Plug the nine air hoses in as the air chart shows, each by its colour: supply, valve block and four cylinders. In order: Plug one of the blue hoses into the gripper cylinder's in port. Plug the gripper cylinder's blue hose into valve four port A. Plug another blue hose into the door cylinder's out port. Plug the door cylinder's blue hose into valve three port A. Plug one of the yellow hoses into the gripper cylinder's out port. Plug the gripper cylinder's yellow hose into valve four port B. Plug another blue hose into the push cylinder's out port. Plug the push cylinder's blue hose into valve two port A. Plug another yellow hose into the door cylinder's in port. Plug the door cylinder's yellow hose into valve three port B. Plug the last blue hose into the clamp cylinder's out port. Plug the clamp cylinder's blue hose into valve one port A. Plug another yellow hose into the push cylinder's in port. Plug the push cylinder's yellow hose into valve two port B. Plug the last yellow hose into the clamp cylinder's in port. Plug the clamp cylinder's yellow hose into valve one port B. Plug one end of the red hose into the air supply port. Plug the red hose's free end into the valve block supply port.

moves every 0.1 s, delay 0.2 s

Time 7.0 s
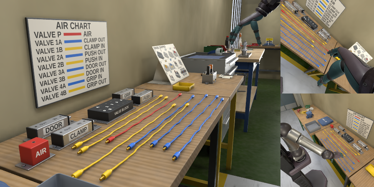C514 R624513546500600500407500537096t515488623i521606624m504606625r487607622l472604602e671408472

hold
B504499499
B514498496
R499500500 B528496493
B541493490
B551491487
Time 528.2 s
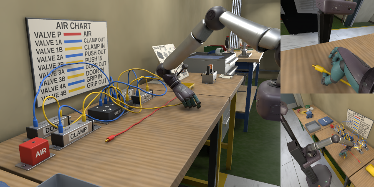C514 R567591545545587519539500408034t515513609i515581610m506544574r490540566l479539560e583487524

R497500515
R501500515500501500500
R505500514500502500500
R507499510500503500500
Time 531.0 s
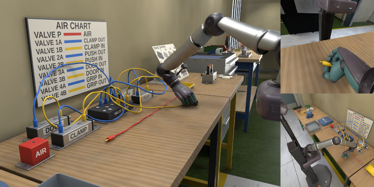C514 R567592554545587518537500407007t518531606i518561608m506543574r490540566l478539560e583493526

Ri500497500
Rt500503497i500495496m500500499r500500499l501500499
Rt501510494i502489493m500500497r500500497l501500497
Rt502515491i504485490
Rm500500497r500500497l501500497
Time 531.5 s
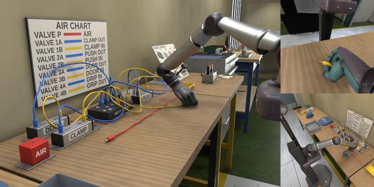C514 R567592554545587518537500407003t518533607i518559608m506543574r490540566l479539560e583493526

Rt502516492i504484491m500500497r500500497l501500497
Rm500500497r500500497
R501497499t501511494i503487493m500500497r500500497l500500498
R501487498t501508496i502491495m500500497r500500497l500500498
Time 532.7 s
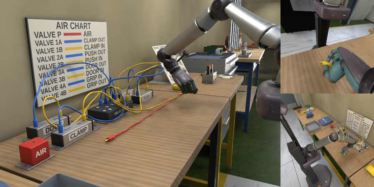C514 R563573545537591519529508405002t518534606i520558608m507544563r490541557l479541551e591472519

R477488463507512518500t502515491i502485490
R477488463506513518500t502516491i504484490
R478489463506513519500
R478489463507512519500
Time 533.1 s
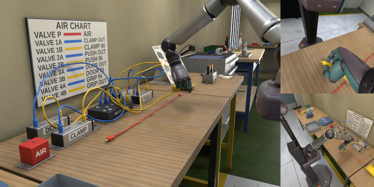C514 R554568533520595523512521403003t518534606i519557608m507545563r490543556l478542551e598459512

R477489463507512519500
R475490465507512519500
R474491468507512519500
R474492472507512519500
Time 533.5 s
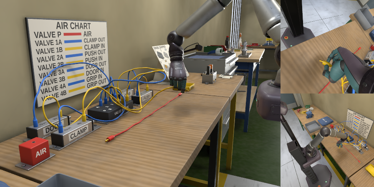C514 R546565522505596529494529405003t518534606i518557608m507545563r490543556l478542551e603452505

R475493475507512519500
R475494478507512518500
R474495481507512518500
R473496481507512519500
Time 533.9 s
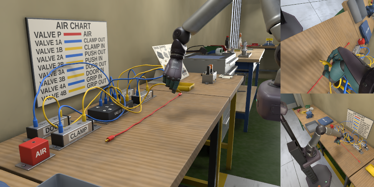C514 R536562512489592538473534410003t519534606i518557608m507545563r490543556l478542551e607445497

R473496482507512519500
R473496482507512519500
R472496482507512519500
R472497482507512519500
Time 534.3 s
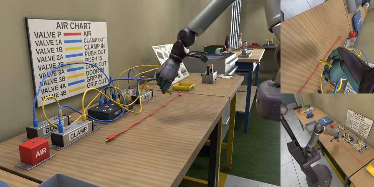C514 R524561505474583550450533420002t519534606i518557608m507545563r490543556l478542551e608443492

R472497482507512518500
R472497483507512518500e475506493
R470496484508512519500
R470497488508512519500
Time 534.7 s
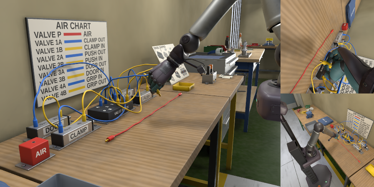C514 R513559499466571561432526432003t519534606i518557608m507545563r490543556l478542551e601444489

R467497493508512518500
R458496503506510515500
R450496513505509513500e464525507
R445496524505507512500
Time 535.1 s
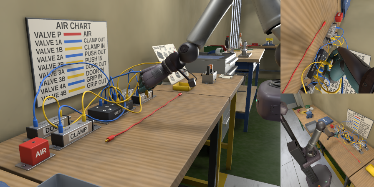C514 R501558496462557572418515445003t519534606i518557608m507545563r490543556l478542551e589449489

R445497530505507511500
R450497531504506510500
R456497528503505509500
R466497521503504507500e482522508
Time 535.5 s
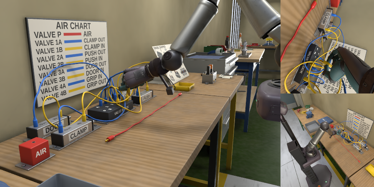C514 R484557503462549578412507453003t519534606i518557608m507545563r490543556l478542551e580456491

R476497516502503505500
R487498509
hold
Rt500515492i503484489
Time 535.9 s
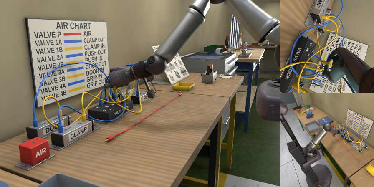C514 R471556511463543582409501458003t519534606i518557608m507545563r490543556l478542551e572464493

hold
hold
hold
hold
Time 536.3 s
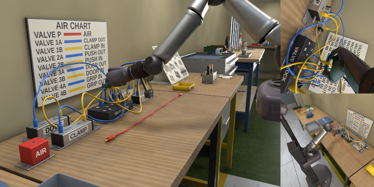C514 R469556512463542582409500459003t518534606i520557608m507545563r490543556l478542551e572465494

R502499501
hold
hold
hold
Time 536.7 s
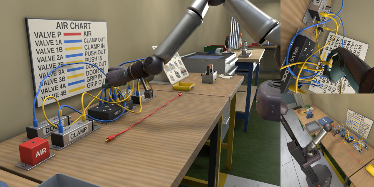C514 R469556512462542582409500459003t518534606i520557608m507545563r490543556l478542551e572465494

hold
hold
hold
hold
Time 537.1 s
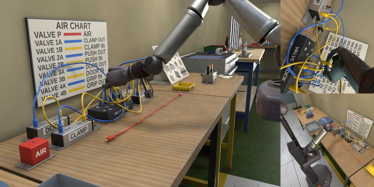C514 R469556512462542582409500458002t518534606i520557608m507545563r490543556l478542551e572465494

hold
hold
hold
hold
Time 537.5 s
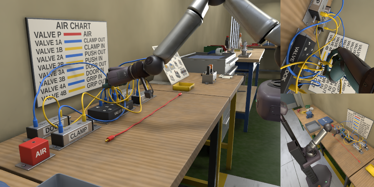C514 R469556512462542582409500459002t518534606i520557608m507545563r490543556l478542551e572465494

hold
hold
hold
Rt502515492
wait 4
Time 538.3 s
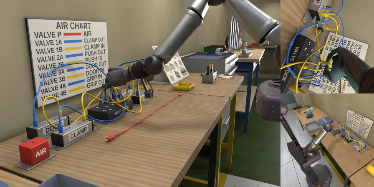C514 R469556512462542582409500459002t518534606i520557608m507545563r490543556l478542551e572465494

hold
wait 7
Rt503515491i502484488
hold
hold
